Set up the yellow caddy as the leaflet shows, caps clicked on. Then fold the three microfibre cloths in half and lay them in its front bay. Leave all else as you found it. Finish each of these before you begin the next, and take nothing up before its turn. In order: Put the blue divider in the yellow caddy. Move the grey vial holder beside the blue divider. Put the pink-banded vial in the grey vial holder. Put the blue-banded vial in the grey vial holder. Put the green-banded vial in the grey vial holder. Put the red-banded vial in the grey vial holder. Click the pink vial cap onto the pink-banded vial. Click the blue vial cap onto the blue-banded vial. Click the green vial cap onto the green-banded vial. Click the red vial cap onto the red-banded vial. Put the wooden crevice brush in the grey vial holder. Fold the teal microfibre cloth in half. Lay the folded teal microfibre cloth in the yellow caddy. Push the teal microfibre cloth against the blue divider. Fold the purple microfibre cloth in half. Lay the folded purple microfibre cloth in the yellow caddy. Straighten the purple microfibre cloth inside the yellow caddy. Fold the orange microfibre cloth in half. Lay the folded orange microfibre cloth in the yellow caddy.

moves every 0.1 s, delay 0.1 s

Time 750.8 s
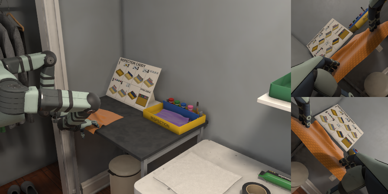C523 R421692589522590538565457563080t513490603i518587605m503588605r490588602e441618515 L393694616539590521435543437081t513509603i518412605m503412606r490411602e369592604

R499495499 L499494499t500499500i500499500m500499500
R499495499r500499500 L498494499m500497499
R499497499 Lm500497500
hold
hold
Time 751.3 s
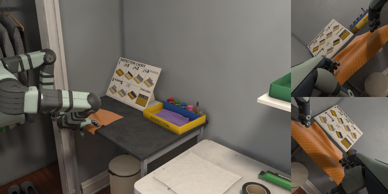C523 R421690589522590538565457563080t512491603i518587605m503587605r489588602e442618514 L392691615539590521435543437081t513509604i518412605m503413605r490412602e369590604

hold
L500499499
R499499499
hold
R499499498
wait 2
R500500500t500502501i500498501m500498500r500498500 L499500500i500501500
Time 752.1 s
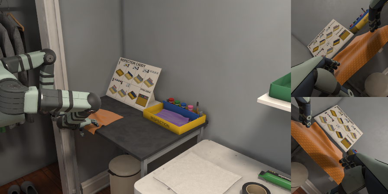C523 R421690588522590538565457563080t512491603i518587605m503587605r490588602e442618514 L392691615539590521435543437081t513508604i518412605m503412606r490412602e368590604

Ri500499501 L499500501501500499500t500497501i500502501r500502500
R501501500501500499500m500499500 L500500502502500498500t500489503i500506502m500503500
R502501500502500498500t500503500i500498500m500498500r500499500 L500500503502500498500t500498501i500503501m500502500r500502500
R502501501503500498500t500504501i500499500r500498500 L499501504502500498500m500500499r500502500
R502502501502500498500t500511502i500497501m500496500r500497500 L499502505502500498500t500494501i500505501m500502500r500503500
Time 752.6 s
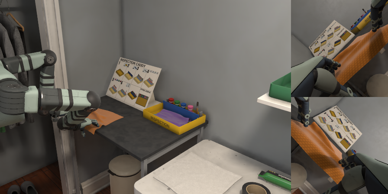C523 R422691589524588540564455562077t512494604i517583606m503585605r490586602e441617516 L392692617541588523436546438075t513503605i518417606m503414606r490415602e369591603

R503501501502500498500t500501500i500502499m500498500 L499501505502500498500t500500499i500498499r500502500
R503501501502500498500t500500499i500501499m500498500r500498500 L499501504502500498500t500500499i500498499m500504500r500502500
R502501500502500498500i500501499 L499501502502500498500i500496498m500503500
L499500501i500497498
R500500500i500503498 Li500497498
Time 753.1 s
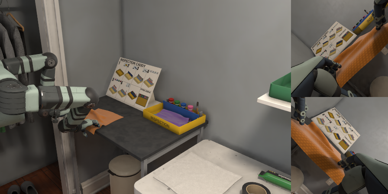C523 R424692590527586543562450560070t513498604i517579607m503582605r490582602e439614521 L392693619544586526438550440071t513503605i518421607m503418605r490417602e370595602

Ri500504498 L500499500i500497498
Ri500504498 Lt500494501i500495499m500501500
Ri501505498 Lt500489501i500497499m500503500
Lt500501500i500495498m500501500
Li500499499m500499500
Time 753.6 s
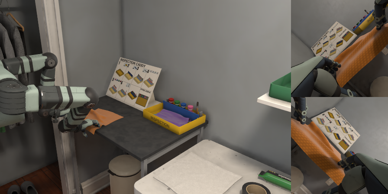C523 R424692590527586543562450560071t513497604i517580607m503582605r490582602e438614521 L392693620544586526438550440065t513497605i518418606m503420605r490418602e370595602

R500499499i500504498 Lt500506499i500500499
R500499499501500499500i500504498 L500499500501500499500m500499500
R501499500i500504498 L501500500i500501500
R501499501501500499500i500504498 L501500500501500499500
R501500500501500499500i500506498 L501499499501500499500
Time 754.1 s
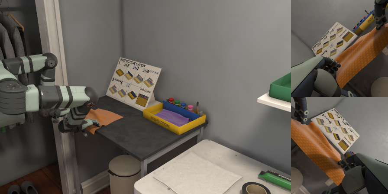C523 R424692590528585544562449560071t513497604i518580607m503582605r490582602e438614522 L393693620545585527438551440072t513503604i517418605m503418605r490418602e370595602

R501500500501500499500i500502498 L501499499501500499500
R501499500501500498500 L501500500501500499500
R501499500502500498500i500501499 L501500500502500499500
R501500500i500503498 L501500500502500498500
R501500501501500499500 L501499500
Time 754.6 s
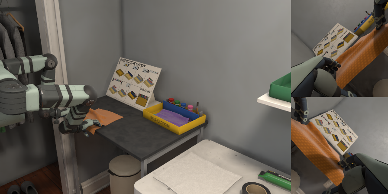C523 R425692591530584546560446559070t513497604i517579607m503582605r490582602e436613524 L394693620547584529440554441072t513503604i517418605m503418605r490418602e370596603

R501500500501500499500t500501500i500507498m500499500 L502499499501500499500
R501499500501500499500t500500501i500504498 L502499499501500499500
R501499501501500499500i500506498r500499500 L501500500501500499500r500501500
R501499501501500499500i500501499 L501500500501500499500
R501500500501500498500t500501499i501502498 L501499500501500499500t500499500i500501500m500501500r500501500
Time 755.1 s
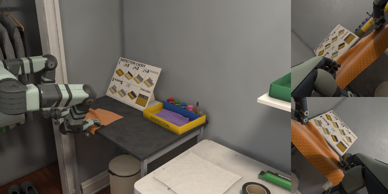C523 R426692592531582547560444558071t512497605i517581607m503581605r490582602e435612525 L395693621548582530441556442072t513503604i517418605m503418605r490418602e370598603

R502500500502500498500t500501499 L502499500501500498500
R503499501t500501499m500499500r500499500 L503500501501500498500t500499500r500501500
R503499502501500499500i500500499r500498500 L503500502501500499500i500501500m500501500
R504499502501500499500t500506501i500497501m500497500r500495500 L503499502502500499500t500499500m500502500r500501500
R503500502501500499500t500501500i500497500m500499500r500499500 L503499502t500495501i500501500m500501500r500501500
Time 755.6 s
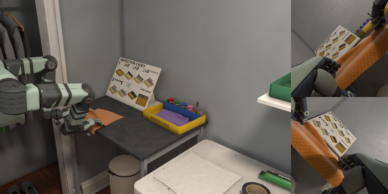C523 R427692593533580549558441556070t513499604i518582605m503580605r490580602e434612527 L396693622550580532442559443069t513501604i517420605m503419605r490419602e369599603

R503499502501500499500t500502500i500497500m500498500r500499500 L503499502501500499500t500498500i500501500m500501500r500501500
R500498500t500502500i500499500r500497500 L501497501i500499500r500504500
R498496498t500511500i500495501m500496500r500494500 L498496498t500493500i500503500m500502500r500506500
R497495497t500503500i500496500m500497500r500498500 L497495497t500499500i500501500m500501500r500501500
R498495497t500503500i500497500m500498500r500497500 L497495497t500497500i500504500m500504500r500502500
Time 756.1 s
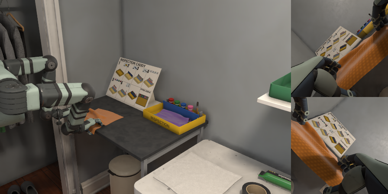C523 R428691594534580550558440556057t513506605i518576606m503577605r490575602e433611527 L397692622551579533443560444062t513496605i517422606m503421605r490424602e369599604

R497495497t501515499i500490500m500494500r500495500 L497495497t500497500i500504500m500505500r500504500
R497495498t500502500i500499500m500497500r500497500 L497495497i500504500m500505500
R498495498t500501500i500497500m500495500r500496500 L498495497t500496500i500504500m500505500r500505500
R498495497t500503500i500498500m500498500r500496500 L498495498t500496500i500504500m500505500r500505500
R498495497499500501500t501516497i500491499m500495499r500495500 L498495498499500501500i500504500m500505500r500505500
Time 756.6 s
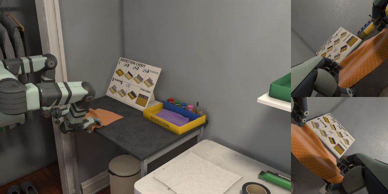C523 R427689593534580550558440556047t513511605i518571606m503571605r490570602e434610527 L396689621551579533443560444052t513492605i517427605m504428605r490429602e369597604

R499495498t500501500i500499500m500498500r500498500 L498495498t500496500i500504500m500505500r500505500
R499495498t500498500i500498500m500495500r500497500 L499495498t500496500i500505500m500505500r500504500
R499495499499500501500t499495501i500497500m500496501r500496500 L499495499499500501500t500496500i500505500m500505500r500505500
R499495499m500495500 L499495499t500496500i500505500m500505500
R500496499499500501500t500502500i500495500m500495500r500496500 L500495499499500501500t500496500i500505500m500505500r500504500
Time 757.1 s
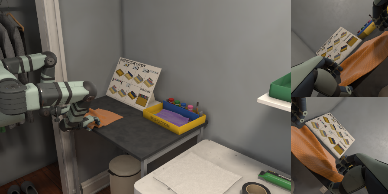C523 R427686592533581549559442557036t513516604i518564605m503565605r490564602e436609525 L395687621550581532442558443040t513487605i517434605m504435605r490436602e369593603

R500496499t500505500i500497500m500499500r500495500 L500496499499500501500t500496500i500505500
R499497499499500501500t501514497i500493499m500497499r500495500 L500496499t500494499i500504499m500502499r500504500
R499497499t500501500i500498500m500498500r500499500 L499497499t501483496i500510498m500505498r500506500
R500498499t500504499i500496499m500497500r500498500 L499498499500500501500t500499500i500501500m500501500r500501500
R500498499500500500500t499494501i500502500r500501500 Lt500496499i500503500m500502500r500502500
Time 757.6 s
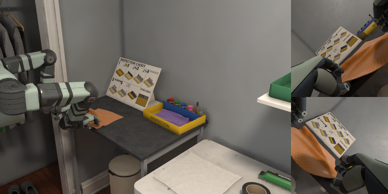C523 R427685592531582547559444558023t513523604i518558605m503561605r490559602e438608523 L395685621549582531441557443020t513475603i517444604m504442604r490442602e369591603

Lt499507502i500496501m500498501r500497500
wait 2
Lt500502500
hold
Rt500501500r500499500 Lt500499500i500501500m500501500r500501500
Rt501503500r500497500 Lt500499500
Rt501507499i500498500m500499500r500495500 Lt500498500i500502500r500502500
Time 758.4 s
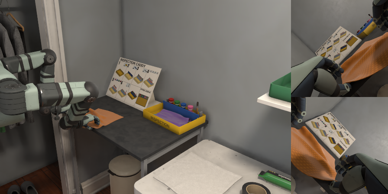C523 R427684592531582547559444558027t512519604i518559605m504559605r490559602e438608522 L396685621548582531441556443027t513481605i517441605m504441605r490440602e369590603

R499499499t500502500m500498500r500498500 L499499499t500498500i500501500r500504500
Ri500501500m500500501r500498500 L499498499t500494499i500503500m500501500r500506500
Rt500504500i500498500m500499500r500498500 Lt500499500i501500500m499500500r500501500
Rt500499500m500499500r500501500 Lt500496499i500503500m500501500r500503500
Rt500502500i500498500r500498500 Lt500502500i500501500m500502500r500498500
Rt500499500i500501500m500499500r500499500 Lt500500501m500501500r500501500
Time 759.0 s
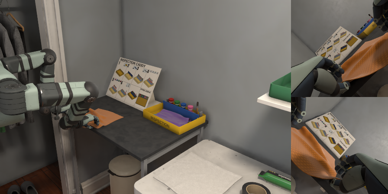C523 R426684592531582547559444558020t513524604i518557605m504558605r490556602e438608522 L395685621548582531441556443021t513476604i518444605m503442605r490445602e369590603

R499499499t500501500i500498500m500497500 Lt500499501i500502500m500504500
Rt500501500i500499500m500499500r500498500 L499499499t500497500i500503500m500501500r500504500
R499499498t500506499i500497500m500499500 Lt500499500i500501500r500501500
Rt500500501i500499500m500498500r499501500 Lt500498499i500501500m500501500r500501500
Rt500500501i500501500m500499500r499499500 Lt500501500r500499500
Rt500504499i500498499m500497499r500497500 Lt500498500i500502500r500502500
Rt500502500i500498500m500498500r500498500 L499499499i500503500m500504500
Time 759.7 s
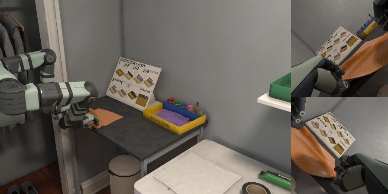C523 R426684592531582547560444558016t513526605i518555605m504555605r489554602e438608522 L395685620548582531441556443016t513475604i517446605m503445605r490447602e369590603

R499499499i500497501m500497500 Lt500496499m500501500r500505500
Ri500498501 Lt500499500i500501500r499500500
Rt500502500i500501500m500499500r500498500 Lt500499500i500501500m500501500r500501500
Rt500499500i500499500r500501500 L499500498t500495499i500503499r500503500
Rt500501500i500498500m500499500r500498500 Lt500498500i500502500m500503500r500501500
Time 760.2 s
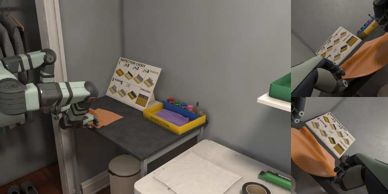C523 R426684592531582547559444558011t513528604i518553605m504552605r489551602e438608522 L395685620548582531441556443011t513472604i517449605m503447605r490449602e369590603

R499499499t500501500i500499500m499500500r500497500 L499499499i500501500m500501500r500502500
Rt500506499i500498499m500499500r500496500 Lt500497499i500502499m500501499r500503500
Rt500502500i500497500m500498500r500499500 L499499499t500500501i500501500m500502500r500500499
Rt500502499i500498500m500499500r500498500 Lt500498500i500502500m500501500r500502500
Rt500499500i500501500r500501500 Lt500495498i500503499m500502499r500502500
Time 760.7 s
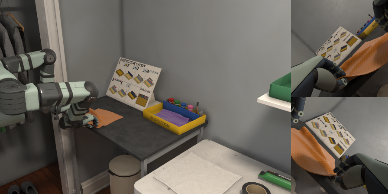C523 R426684592531582547559444558006t513531604i518550605m503550605r489548602e438608522 L395685620548582531441556443006t513469604i517452605m503450605r490453602e369590603

Rt500501500i500498500m500497500r500499500 Lt501490496i500506498m500503499r500504500
R499499499i500499500m500499500r500497500 L499499499
Rt500505498i500496499m500499499
Rt500500501i500498500m500498500r500500499
Rt500501500i500499500m500499500r500499500 L499499499
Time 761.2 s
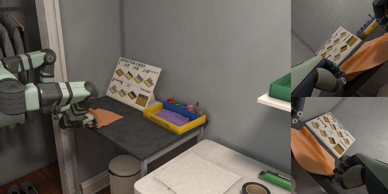C523 R426684591531582547559444558001t513534603i518547605m503548605r489545602e438608522 L395685620548582531441556442000t513465602i518454604m503453604r490456602e369590603

Rt500503499i500498499m500499500r500498500
Rt501509497i499495498m500497499r500496500
Rr500497500
Lt500495499
R499499498
hold
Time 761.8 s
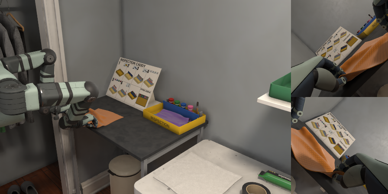C523 R426684591531582547559444558000t513536603i517546605m503545604r489542602e438608522 L395685620548582531441556443000t513465603i518454604m503453604r490456602e369590603

Lt501495498m500501500r500501500
hold
Li499505499
hold
Lt501495498
Lt501494498i500505498m500501500
hold
hold
Lr500501500
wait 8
R500497500 L500497500499500500500
R500495500500500501500 L500495501
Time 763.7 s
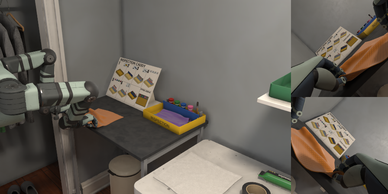C523 R426684591531582547559444558000t513536603i517546605m503545604r489542602e438608522 L395685620548582531441556443000t513464603i518454605m503454604r490458602e369590603

R501492500499500501500 L501492501
R502490500 L503489501499500501500
R503487500499500501500 L504486502499501501500
R503485500 L503486503498501501500
R504485500499501501500t501506498 L504485503498500502500
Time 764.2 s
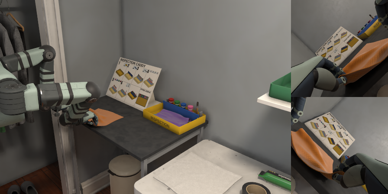C523 R427679592530583546560446559000t513536603i517546605m503545604r489542602e442607518 L396680621548583529440555442000t513464603i518454605m503454604r490458602e370584601

R504486501499501502500 L505485503499500502500
R505487502499501502500 L505486503499501501500
R505486503499500501500i500495499 L506486503499501501500
R505486502499500501500 L507485503499500501500
R505486502499501502500 L506486503499500501500
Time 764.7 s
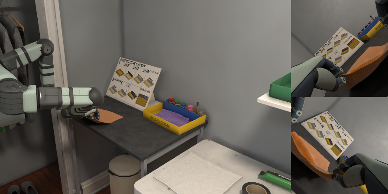C523 R430672593528585544562449559000t513536603i517546605m503545604r489542602e446610509 L399673623546585526438551441000t513464603i518454605m503454604r490458602e370574596

R505486502t501507497m500498499r500499500 L505486503499501502500
R505486502499500501500i500495498 L506486503499501502500
R505487502499500501500 L506487502499500501500
R504490502499500501500 L504489502499500501500e495489499
R503492502499500501500 L502491502e494491501
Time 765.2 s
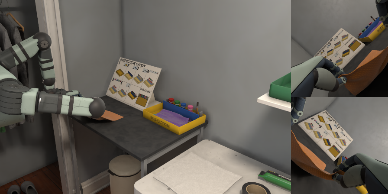C523 R433665594526587542564452560000t513536603i518546605m503545604r489541602e448618501 L403666625543587524436548440000t513464603i518454605m503454604r490458602e369566591

R501494501 L501494501499500500500e494494503
R500497500 L500497500499500500500e497498503
Le499500502
hold
hold
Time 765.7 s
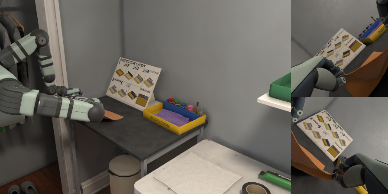C523 R434662595526588541565453560000t513537603i518546605m503545604r489541602e448622499 L404663626543588522435547440000t513464603i518454605m503454604r490458602e366563592

R499499499
hold
Re500496503
Re501489507
Re501484511
R499499500e500482513
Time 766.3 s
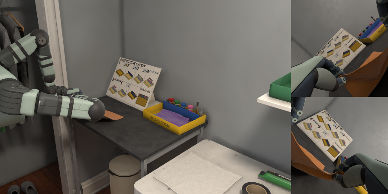C523 R434662595526588541565453560000t513537603i518546605m503545604r489541602e448619500 L404663626543588522435547440000t513464603i518454605m503454604r490458602e366563592

Re499482514
Re498480516
R500499499e496477517
Re495474519
Re493473520
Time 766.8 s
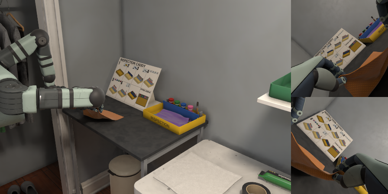C523 R434662595526588541565453560000t513537603i518546605m503545604r489541602e447608508 L404663626543588522435547440000t513464603i518454605m503454604r490458602e366563592

Re491471522
Re487469522
R500498499e491478516
Re496491507
L500499499
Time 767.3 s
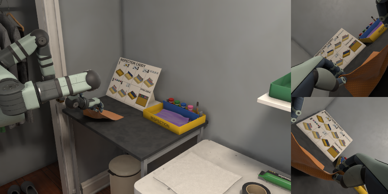C523 R434662595526588541565453560000t513537603i518546605m503545604r489541602e442594518 L404663626543588522435547440000t513464603i518454605m503454604r490458602e366563592

hold
hold
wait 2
R500496499 L500497499
R502493500 L502494499
R503490500500501500500 L504490500500500501500
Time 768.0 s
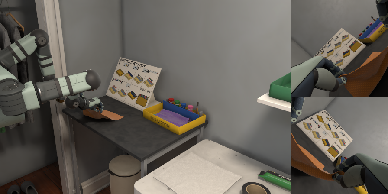C523 R435662595525588541565453560000t513537603i518546605m503545604r489541602e442593518 L404663626543588522435547440000t513464603i518454605m503454604r490458602e366563592

R504487500499501500500 L506487501
R506485500499501501500 L507484501499501501500
R507483500 L508483501
R508482500499501501500 L509482501499500501500
R508482500 L509482501499500501500
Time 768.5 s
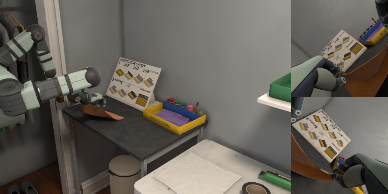C523 R438655595525588540566455560000t513537603i518546605m503545604r489541602e443589516 L408656626542589521434545440000t513464603i518454605m503454604r490458602e363556589

R508481500 L509482501
R507482501499500501500 L508482501500501501500
R507482501499501501500 L508482501499501501500
R508482500499501501500 L509482501499500501500
R508483499 L509482500499500501500
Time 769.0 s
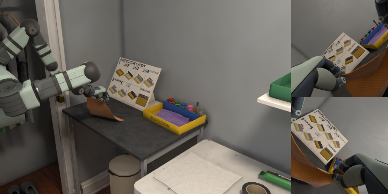C523 R443646596524590538567457560000t513537603i518546605m503545604r489541602e444582512 L413647627540590519433543440000t513464603i518454605m503454604r490458602e359549585

R509483497499501501500 L509482498499501502500
R509483496498501502500 L509483496
R509482497 L510483497499500501500
R508482497499500501500e503495490 L510483498499500502500e494492497
R508483497499500502500 L509483497499500502500e490492503
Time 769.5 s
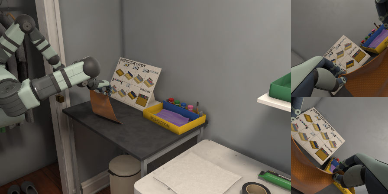C523 R448636595522591535569460560000t513537603i518546605m503545604r489541602e445576507 L419638627538591517431540439000t513464603i518454605m503454604r490458602e356544580

R509484497498501502500 L509482498498500501500
R509483497 L509483498498501501500
R509482497499500501500 L509483497499501501500
R509483497499500502500 L509483496499500502500
R509483496499501502500 L510483496499500502500
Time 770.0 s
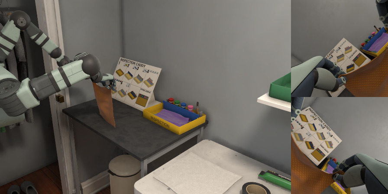C523 R453628594520592533570463561000t513537603i518546605m503545604r489541602e445573502 L424629626535593514429536439000t513464603i518454605m503454604r490458602e351540578

R510484495499501501500 L510484496499500501500
R511485495499500501500 L511485495499500501500
R511487495498500502500 L512486494499500501500
R512487494 L512487494498500501500
R512487494499500501500 L512487494498500501500e500500503
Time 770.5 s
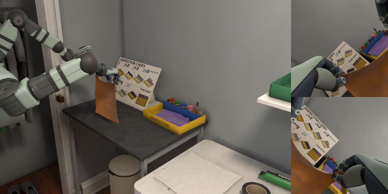C523 R459620592517594530572467561000t513537603i518546605m503545604r489541602e446569497 L431621624532594512428533438000t513464603i518454605m503454604r490458602e351538574

R511488494499500501500 L511487495499500501500e498500507
R509489495499500501500 L509489496499500501500e500501505
R506491497499500501500 L506492497
R503494498 L504494497500500501500
R501497498
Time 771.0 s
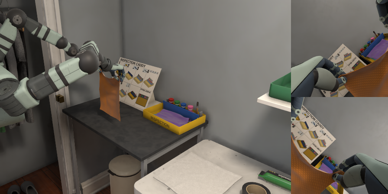C523 R465614589515595528572470562000t513537603i518546605m503545604r489541602e446567493 L437615621530595510428530438000t513464603i518454605m503454604r490458602e350538575

hold
hold
hold
hold
hold
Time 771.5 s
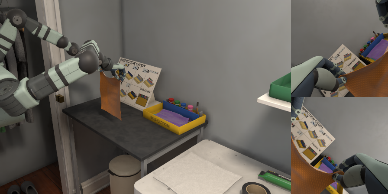C523 R466613589515595528573470562000t513537603i518546605m503545604r489541602e446567493 L437614621530595510427529438000t513464603i518454605m503454604r490458602e350538574

R498499500 L498499500
hold
R498499500
hold
hold
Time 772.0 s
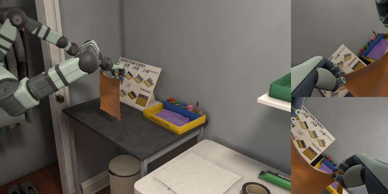C523 R466613589515595528573470562000t513537603i518546605m503545604r489541602e446567493 L437614621530595510427529438000t513464603i518454605m503454604r490458602e350537574

hold
hold
hold
hold
hold
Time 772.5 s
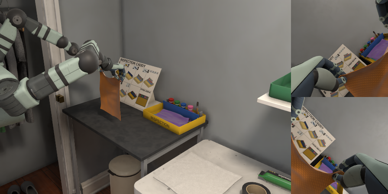C523 R466613589515595528573470562000t513537603i518546605m503545604r489541602e446567493 L437614621530595510427529438000t513464603i518454605m503454604r490458602e350537574

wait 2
B503498500
B510494500
L500500500 B519490500
B528485500
B535481499
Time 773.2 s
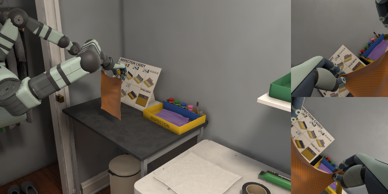C523 R469612590515595528572470562000t513537603i518546605m503545604r489541602e450567494 L440614622530595510428530438000t513464603i518454605m503454604r490458602e355538575

B540478499
B545475499
B548473500
B549473500
B549473499
